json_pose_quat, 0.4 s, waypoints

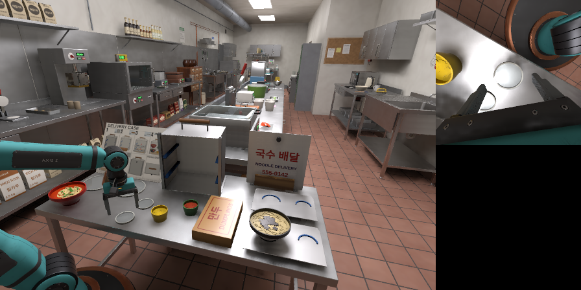R 239 -210 55, -1 -1 -100, -50 87 0, 96. Base. Camera -495 -644 634, 93 6 -36, 6 -100 1
{"arm": {"position": [0.239, -0.210, 0.055], "rotation": [0.003, 0.257, -0.966, 0.002], "gripper": 0.096}, "base": [0.000, 0.000, 0.000]}

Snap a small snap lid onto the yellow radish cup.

{"arm": {"position": [0.240, -0.211, 0.013], "rotation": [-0.001, 0.257, -0.966, 0.001]}}
